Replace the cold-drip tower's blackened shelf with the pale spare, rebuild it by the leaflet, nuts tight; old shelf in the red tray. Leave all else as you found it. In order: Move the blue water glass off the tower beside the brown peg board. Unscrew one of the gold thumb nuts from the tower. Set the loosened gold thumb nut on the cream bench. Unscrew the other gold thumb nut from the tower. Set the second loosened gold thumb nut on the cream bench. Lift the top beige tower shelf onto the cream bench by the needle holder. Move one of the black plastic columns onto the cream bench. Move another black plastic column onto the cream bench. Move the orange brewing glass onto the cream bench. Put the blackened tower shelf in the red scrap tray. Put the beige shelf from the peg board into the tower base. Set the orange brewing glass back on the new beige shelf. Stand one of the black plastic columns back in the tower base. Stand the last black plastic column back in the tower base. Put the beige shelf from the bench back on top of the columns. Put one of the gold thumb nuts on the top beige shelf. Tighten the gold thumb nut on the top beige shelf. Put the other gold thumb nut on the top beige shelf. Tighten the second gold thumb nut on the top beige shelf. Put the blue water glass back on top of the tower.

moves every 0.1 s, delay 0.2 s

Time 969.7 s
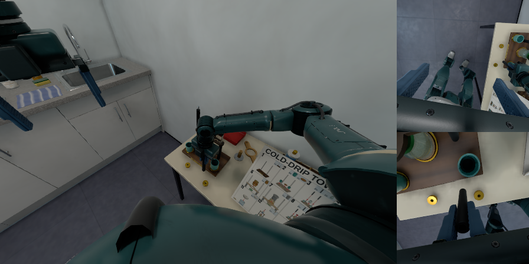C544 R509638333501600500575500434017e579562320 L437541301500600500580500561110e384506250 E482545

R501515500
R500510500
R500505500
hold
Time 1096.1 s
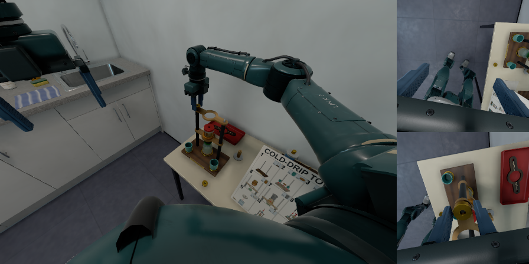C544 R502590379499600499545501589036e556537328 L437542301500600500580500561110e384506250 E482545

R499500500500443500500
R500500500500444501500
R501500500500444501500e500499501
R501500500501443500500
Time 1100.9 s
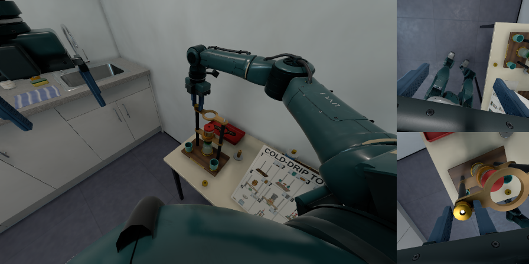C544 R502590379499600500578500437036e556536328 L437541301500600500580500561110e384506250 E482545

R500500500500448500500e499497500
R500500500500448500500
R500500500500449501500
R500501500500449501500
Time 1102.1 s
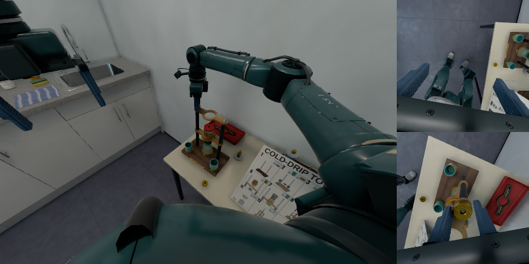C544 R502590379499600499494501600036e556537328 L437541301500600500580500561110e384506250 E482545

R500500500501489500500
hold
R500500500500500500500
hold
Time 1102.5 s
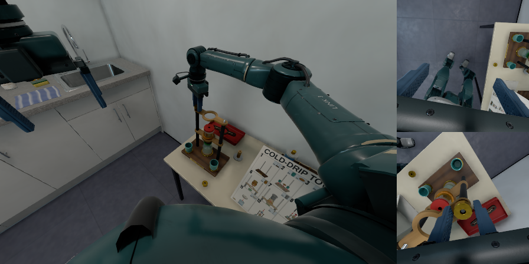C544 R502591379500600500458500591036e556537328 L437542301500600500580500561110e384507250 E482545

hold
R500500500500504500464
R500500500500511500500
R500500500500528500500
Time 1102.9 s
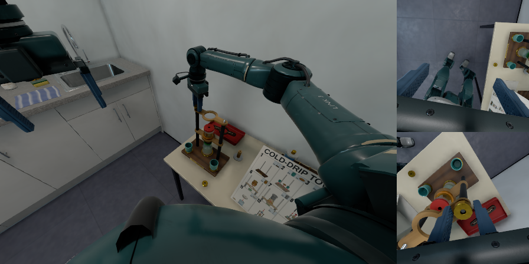C544 R502591379500600499458500591036e556537328 L437542301500600500580500561110e384506250 E482545

R500500500500544500500e500497500
R500500500500552499500
R500500500500554499500
R500500500500554500500
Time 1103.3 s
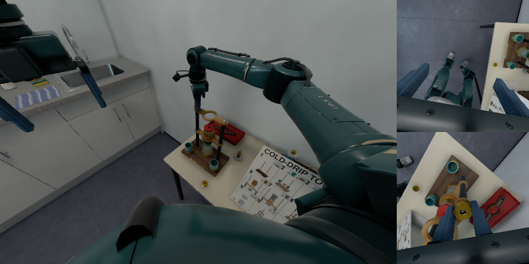C544 R502590379499600500505500600027e556536328 L437542301500600500580500561110e384506250 E482545

R500500500500554500500e499498501
R500500500500554500500
R500500500499555500500
R500500500499555500500
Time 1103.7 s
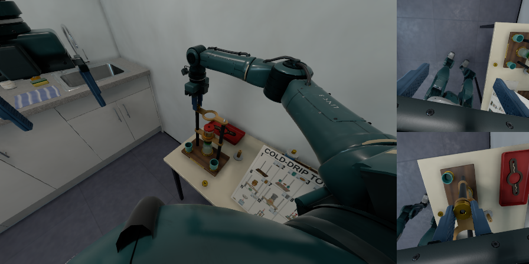C544 R502591379500600500575500566027e556537328 L437542301500600500580500561110e384506250 E482545

R500500500499554500500e499497500
R500500500499554499500
R500500500500556499500
R501500500500556500500
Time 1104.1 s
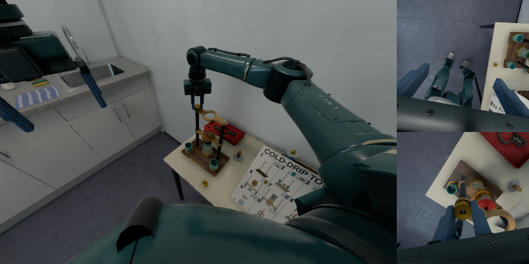C544 R502590379499600500600501493027e555536328 L437542301500600500580500561110e384506250 E482545

R501500501500556500500e499498501
R501500501500557499500
R500500500500556499500
R500500499500556500500
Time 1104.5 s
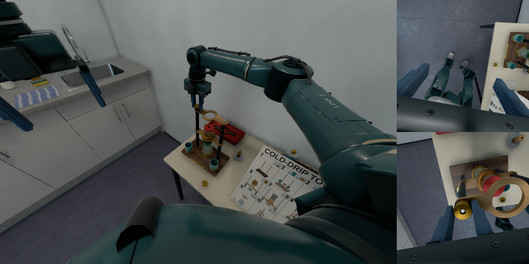C544 R502591380500600500565500424029e556536328 L437542301500600500580500561110e384506250 E482545

R500500500500552500500e500497500
R501500500500534500500
R500500500500513500500
hold
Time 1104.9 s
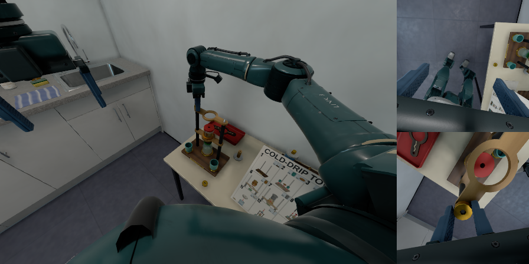C544 R502590379500600500495500400030e556535328 L437541301500600500580500561110e384506250 E482545

hold
R500500500500514500500
R500500500500525500500
R500500500500519500500
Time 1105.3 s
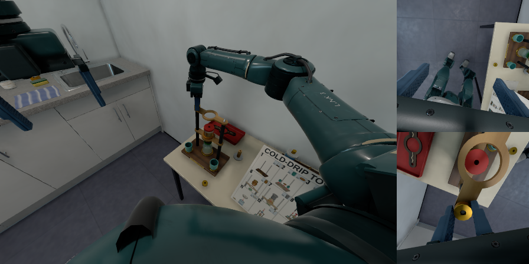C544 R502590379500600500488500401029e556535328 L437541301500600500580500561110e384506250 E482545

hold
hold
hold
R500500500499500500511
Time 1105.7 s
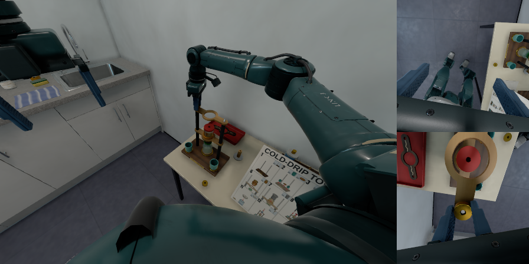C544 R502590379499600500466500406027e556535328 L437541301500600500580500561110e384506250 E482545

hold
hold
hold
hold
hold
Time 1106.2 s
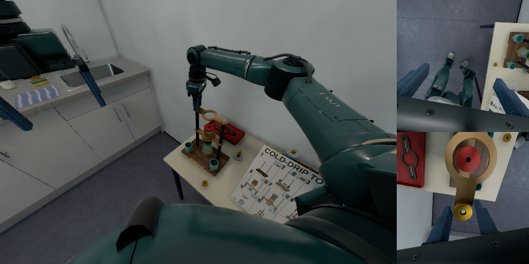C544 R502590379499600499466499406038e556535328 L437541301500600500580500561110e384506250 E482545

R500491500500500500506
R500483498
R502480487501496500500
R505484473501491500500
R508490460500487500500e533491496
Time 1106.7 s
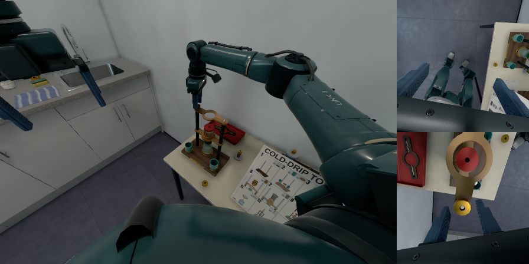C544 R503585377500600500468499405044e558533327 L437541301500600500580500561110e385506250 E482545

R509499452500485500500
R509509449500484500500
R508518451499485500500
R506524461499484500500
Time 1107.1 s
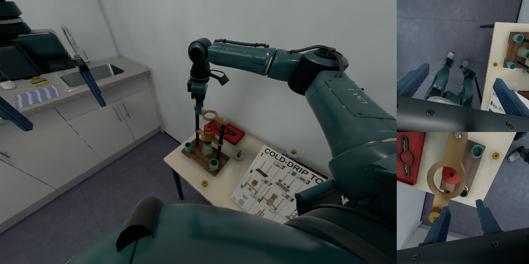C544 R506584358500600501489501401044e572531325 L437541301500600500580500561110e384506250 E482545

R505528472499483500500
R504534478499482499500e509513498
R503538480499481500500e504513499
R503544480499481500500
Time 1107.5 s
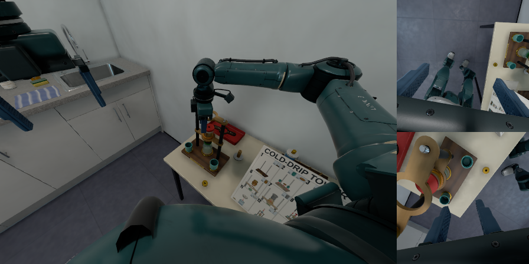C544 R508596345500600500513500401044e578537324 L437542301500600500580500561110e384506250 E482545

R503548479500482500500
R503549479500482501500
R503549479500482501500
R504549478500482500500e499520498
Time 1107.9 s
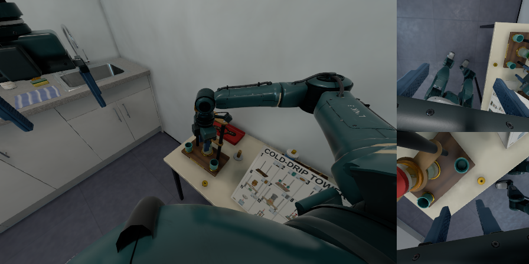C544 R509616336500600500540500408044e580545323 L437542301500600500580500561110e384506250 E482545

R503549478500482500500e495518499
R503549478500482500500
R503547480500483500500
R503541482500486501500
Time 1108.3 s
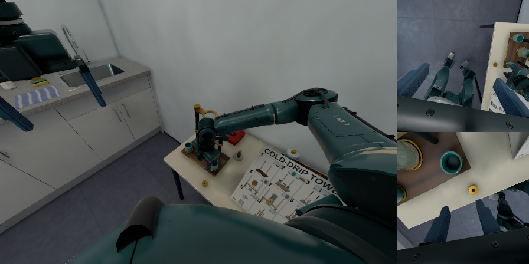C544 R510637327500600500563500423044e579554322 L437542301500600500580500561110e384506250 E482545

R502532486500489501500
R501518492500494500500
R500506497500498500500
hold
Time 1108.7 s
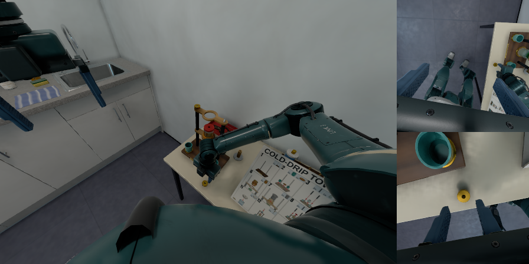C544 R511651321500600500575500434044e577562321 L437542301500600500580500561110e384506250 E482545

hold
R500512501
R500524501e492510499
R499529500
R499526500
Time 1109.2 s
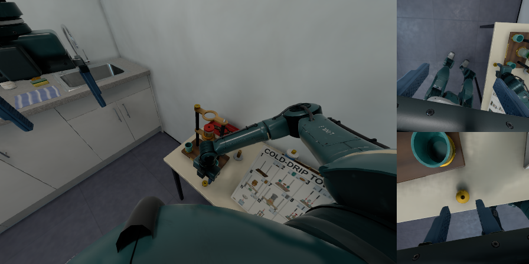C544 R511655321500600500575500434044e575564320 L437542301500600500580500561110e384506250 E482545

R500521499
R500514500
R500507500
hold
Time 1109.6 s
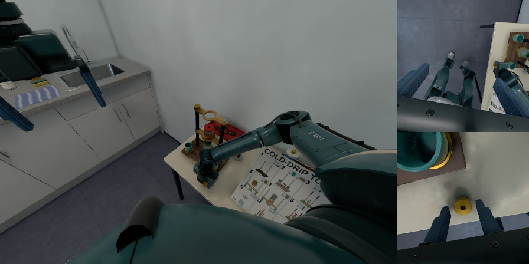C544 R511665321500600500575500434044e572569319 L437542301500600500580500561110e384506250 E482545

R500500500
hold
R500500500500500500460
R500500500500500500460
R500500500500500500460
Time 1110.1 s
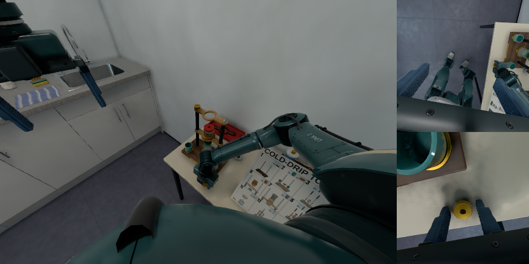C544 R511666321500600500575500434044e572569319 L437542301500600500580500561110e384506250 E482545

hold
hold
hold
hold
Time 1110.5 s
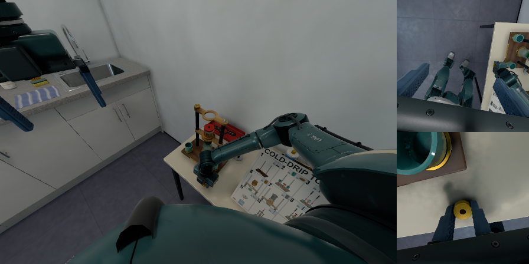C544 R511666321500600500575500434027e572569319 L437542301500600500580500561110e384506250 E482545

hold
R500489500
R500476501
R501466503500499500500e509479506
R503463504500497500500
R503473503500490499500
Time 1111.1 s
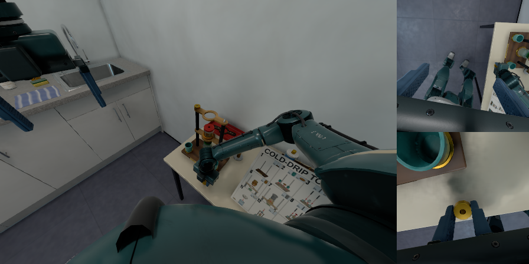C544 R511657321500600500576501435027e575564320 L437542301500600500580500561110e384506250 E482545

R502487502500484499500
R501493502500481500500
R501491503500481500500
R502488503500481500500
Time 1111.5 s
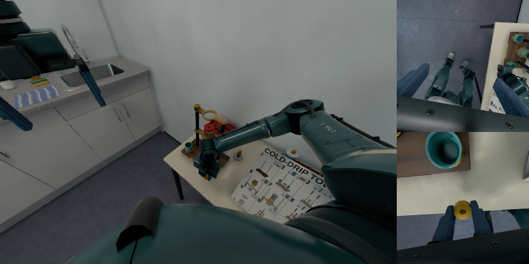C544 R512649322500600500588500452027e577559321 L437541301500600500580500561110e384506250 E482545

R502486504500480500500e503487502
R503485505500481500500e502486502
R503485504500481500500e503488501
R503486503500481500500e503488501
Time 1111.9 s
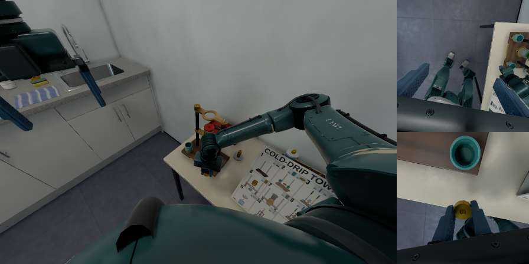C544 R513643324500600500598500479027e578554322 L437541301500600500580500561110e384506250 E482545

R502485504500481500500
R502485505500481499500
R502485504500481499500
R503485504500482500500
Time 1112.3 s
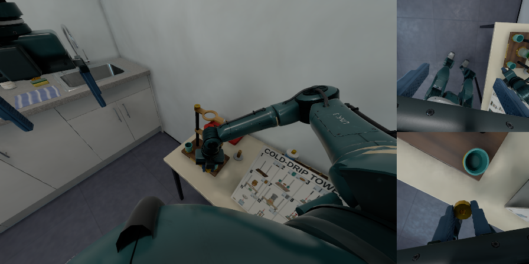C544 R514637326500600500600500507027e580549322 L437542301500600500580500561110e384506250 E482545

R503485504500481500500
R502485504500481500500
R502485504500481500500
R502485504500481500500
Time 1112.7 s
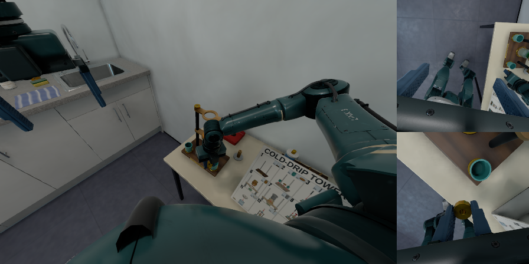C544 R515631327500600500594500535027e582545322 L437542301500600500580500561110e384506250 E482545

R503485504500481500500
R503485505500481499500e502488500
R503485504500481499500e502488499
R502485504500481500500e502491499
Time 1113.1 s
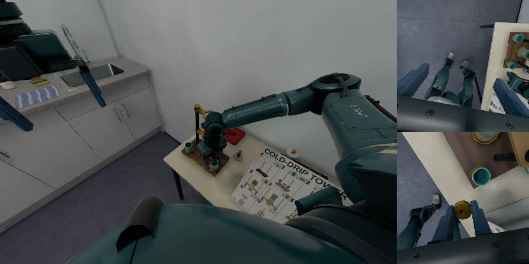C544 R516624329500600500580500560027e584540322 L437541301500600500580500561110e384506250 E482545

R502485504500481500500e504491498
R503486504500481500500
R503486504499481500500
R502485504500481500500
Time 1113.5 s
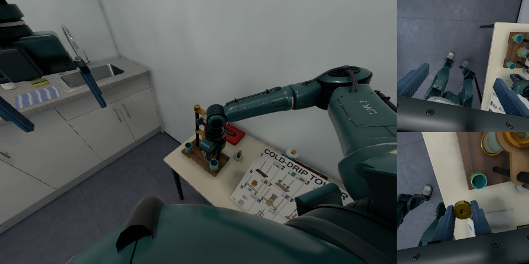C544 R517618331500600500560500580027e586537321 L437542301500600500580500561110e384506250 E482545

R502485504500481500500
R502487504500481499500
R502489504500481500500
R501490503500481500500
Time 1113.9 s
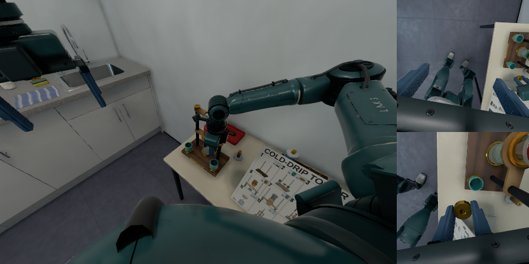C544 R518612332500600500535500594027e587534320 L437542301500600500580500561110e384506250 E482545

R502491502500482500500
R502492502500481500500e500495499
R501493503500481500500e501494499
R501492503500481500500e501496499
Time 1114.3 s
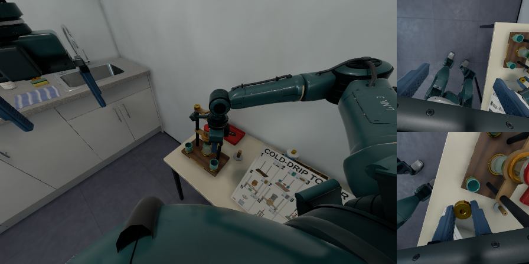C544 R519608333500600500507500600027e588533319 L437542301500600500580500561110e384506250 E482545

R502492502500481500500e503496498
R502492503500481500500
R502492503500481500500
R502490504500481500500
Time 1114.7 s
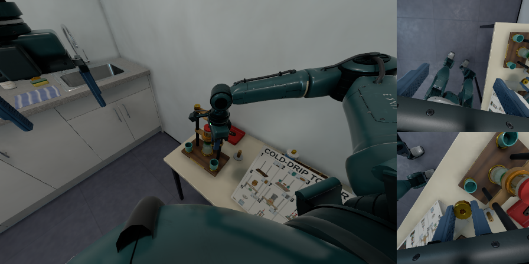C544 R519604334500600500478500598027e589530318 L437541301500600500580500561110e384506250 E482545

R503488506500481500500
R504485508500481499500
R505482509500481499500
R506481510500481500500
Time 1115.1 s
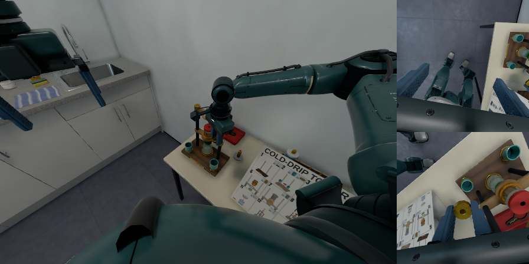C544 R521599337500600500451500587027e590529318 L437541301500600500580500561110e384506250 E482545

R507482511500481500500
R507483512500481500500e503492497
R506485511500482500500
R504491507500489500500
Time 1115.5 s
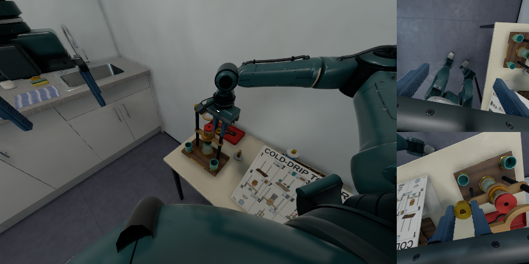C544 R523591341500600500429500570027e592527316 L437541301500600500580500561110e384506250 E482545

hold
hold
R500500500
R501499501500498500500
R503493505500492500500
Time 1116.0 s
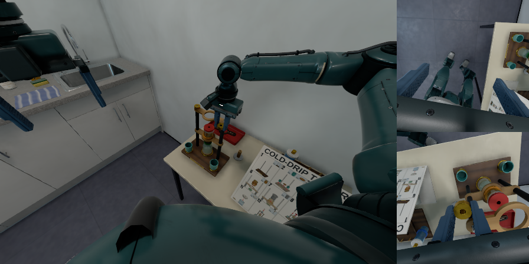C544 R525589343500600500422500563027e593526316 L437542301500600500580500561110e384506250 E482545

R506487511500485500500
R508485514500482500500
R508486514500481500500
R507488512500481500500
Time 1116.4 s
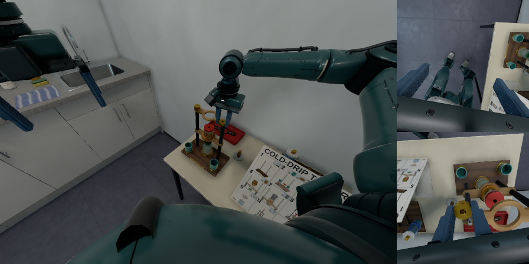C544 R527585347500600500412500547027e594526315 L437542301500600500580500561110e384506250 E482545

R506490511500481500500
R505492509500484500500
R504493507501487500500
hold
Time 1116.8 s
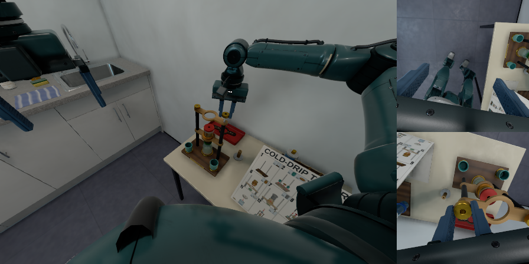C544 R530580352500600500402500522027e594525315 L437542301500600500580500561110e384506250 E482545

R501498501500498500500
hold
hold
R500512504e497501502
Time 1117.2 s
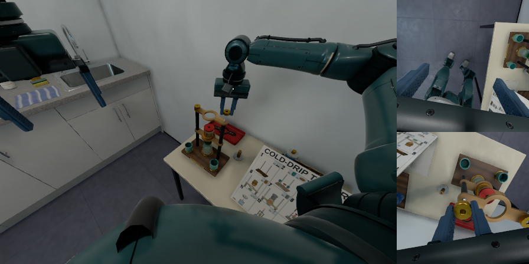C544 R530579353500600501401500516027e594525315 L437542301500600500580500561110e384506250 E482545

R500523508e496504503
R500521506
R500513502
R500509499
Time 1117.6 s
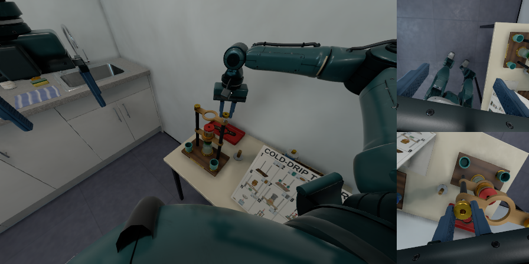C544 R530586355500600500401500516027e593526315 L437541301500600500580500561110e384506250 E482545

R500509499
hold
R500502500
hold
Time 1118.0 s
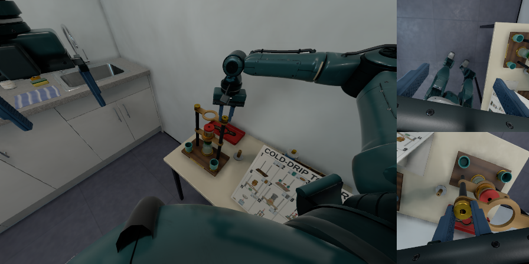C544 R530589355500600501401500516027e593528316 L437541301500600500580500561110e384506251 E482545

hold
R500502500500503500500
R500502500500510500500
R500502500500529500500
R500502500500547500500e500499500
R500502500500555500500
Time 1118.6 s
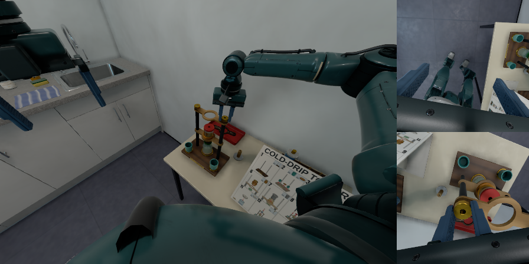C544 R530589355500600501404500527027e593528316 L437541301500600500580500561110e384506251 E482545

R500502500500557500500e499496500
R500502500500557501500
R500502500500557501500
R500502501500557500500e499497500
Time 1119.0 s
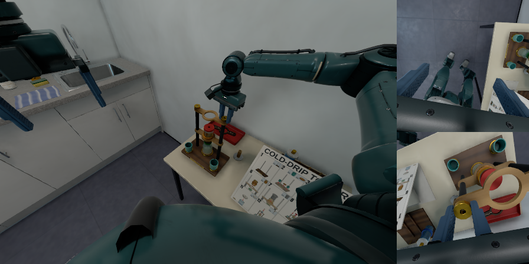C544 R530589355500600501453500588027e593527316 L437542301500600500580500561110e384506251 E482545

R500502501501558500500
R500502501501557501500
R500502501501557501500e500496499
R500502501501558500500
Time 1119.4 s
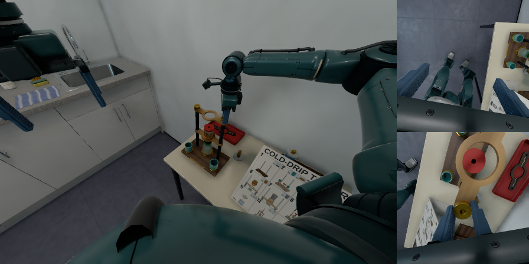C544 R530589355500600500533500594027e593526316 L437542301500600500580500561110e384506251 E482545

R500502501501557500500
R500502501501557500500
R500502501501557500500e499496500
R500502502501557500500
